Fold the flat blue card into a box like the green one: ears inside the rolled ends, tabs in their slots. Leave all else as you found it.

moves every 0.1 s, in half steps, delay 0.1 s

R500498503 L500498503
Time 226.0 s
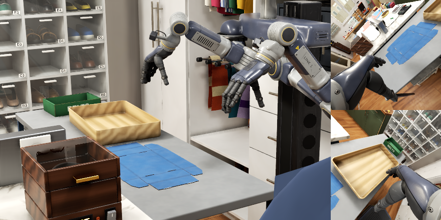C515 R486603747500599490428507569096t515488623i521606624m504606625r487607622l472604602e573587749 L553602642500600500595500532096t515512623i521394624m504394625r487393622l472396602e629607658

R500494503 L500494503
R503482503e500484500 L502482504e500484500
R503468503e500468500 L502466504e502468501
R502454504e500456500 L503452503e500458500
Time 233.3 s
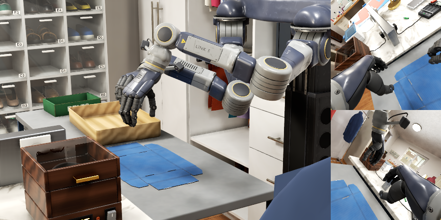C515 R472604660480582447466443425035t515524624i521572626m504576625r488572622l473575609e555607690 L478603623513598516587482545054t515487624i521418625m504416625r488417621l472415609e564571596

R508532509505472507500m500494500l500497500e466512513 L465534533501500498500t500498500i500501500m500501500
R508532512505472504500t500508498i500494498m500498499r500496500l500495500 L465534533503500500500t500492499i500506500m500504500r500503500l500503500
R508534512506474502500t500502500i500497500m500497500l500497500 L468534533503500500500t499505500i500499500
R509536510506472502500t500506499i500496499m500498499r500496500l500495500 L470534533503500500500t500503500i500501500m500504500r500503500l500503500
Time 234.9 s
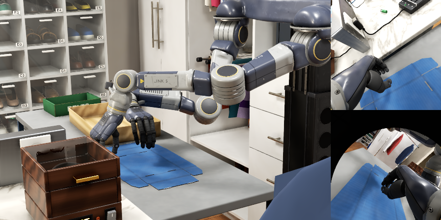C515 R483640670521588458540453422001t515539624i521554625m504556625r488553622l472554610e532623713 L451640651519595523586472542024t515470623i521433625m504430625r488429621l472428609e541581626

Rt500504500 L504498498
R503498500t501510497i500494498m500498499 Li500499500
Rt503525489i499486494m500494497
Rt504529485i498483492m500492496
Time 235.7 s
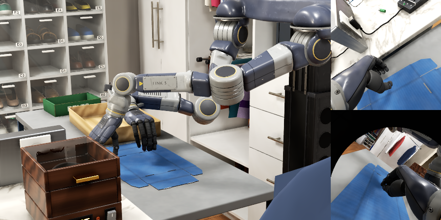C515 R484641670522588458542453422000t514546623i522552626m504550624r488551622l472553610e532623715 L451641651519595524586472542031t515476624i521430625m504430626r488429621l472428609e540582626

hold
hold
Ri500498500
R500498500
R494496501500500503500e491504511
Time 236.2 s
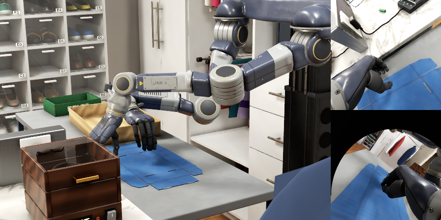C515 R484641670522588458542453422000t514542623i521552626m503551624r488551622l472553610e532623715 L451641651519595524586472542031t515476624i521430625m504430626r488429621l472428609e541582626

R490494499501502506500e488506521
R489492501499502507500e487506525
R487492503499502507500i500498499e484506528
R487494503501500506500e483508533
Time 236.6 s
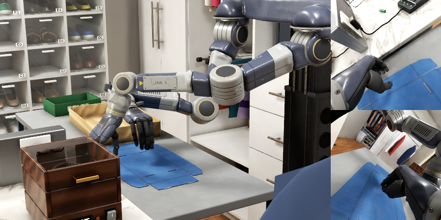C515 R481640670519589458543454422000t514542623i522551626m503551624r488551622l472553610e530624719 L451641651519595524586473542031t515476624i521430625m504430626r488429621l472428609e541582626

R492496501501500506500e482508537
R497500500e485508540
R500502500m501500500e487508541
R506506499e488508542
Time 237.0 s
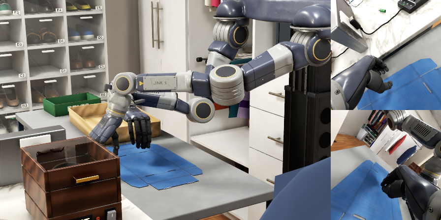C515 R479639671516590458544456422000t514542623i522551626m503551624r488551622l472553610e526626727 L451641651519595524586472542031t515476624i521430625m504430626r488429621l472428609e541582626

R511508499500500497500e491506542
R516510500499498494500e494504539
R518512500499498494500e495504535
R518512500499500494500e498504530
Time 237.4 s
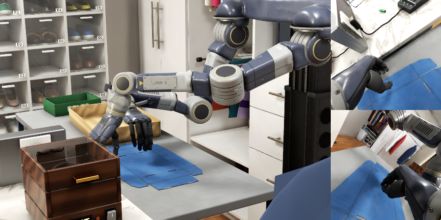C515 R481641670518589459544455422000t514542623i522551626m504551624r488551622l472553610e525628736 L451641651519595524586473542031t515476624i521430625m504430626r488429621l472428609e541582626

R516510500499500494500e498502524
R513508500e497502516
R510506501500500497500e497500510
hold
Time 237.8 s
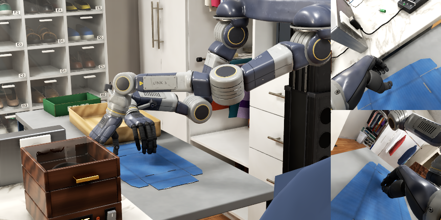C515 R484644670521589459542454422000t514542623i522551626m504551624r488551622l472553610e525629742 L451641651519595524586472542031t515476624i521430625m504430626r488429621l472428609e541582626

hold
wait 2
R503498500
R504498498
Rt501502499
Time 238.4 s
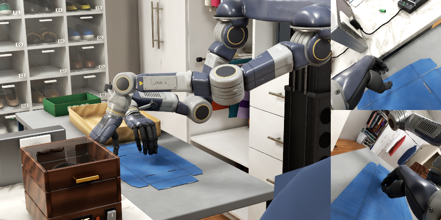C515 R484644670522588458542453422000t514542623i522551626m504551624r488551622l472553610e525629743 L451641651519595524586472542031t515476624i521430625m504430626r488429621l472428609e541582626

Ri499497499
hold
Rt500502500
R503500500 L503500503
R503506500i500498499 L506512502
R503516500 L509524502
R502524501 L507518501
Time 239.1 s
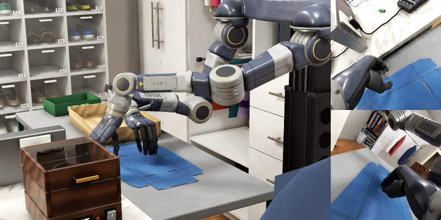C515 R485645670522588458542453422000t514542623i522551626m504551624r488551622l472553610e525629742 L451642652519595524586472542031t515476624i521430625m504430626r488429621l472428609e541582626

R502530501 L504506501
R503532500
R506534499t501507498i499493498m500497499
R505532497t503519490i498484493m500492496
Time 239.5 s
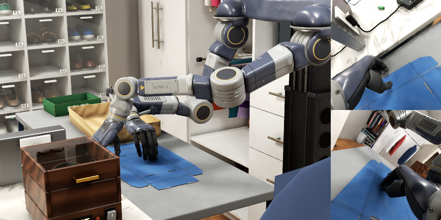C515 R484649671522588458542452423000t515547622i522553626m504552625r488551622l472553610e526629743 L452644652519595524586473542031t515476624i521430625m504430626r488429621l472428609e541584626

Rt505530481i497475488m501487494
Rt506531479i495475487m501486494
Rt506529481i494477488
Ri496476488
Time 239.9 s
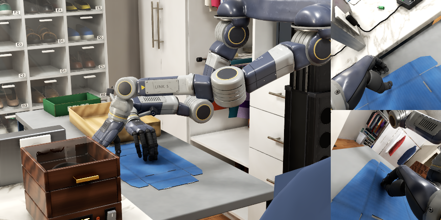C515 R484650670522587457542452423000t514552620i522551626m505552624r488551622l472553610e526629743 L452644652519595524586473542031t515476624i521430625m504430626r488429621l472428609e541584627

R505528497
Ri496476487 L500500497
L498502496
hold
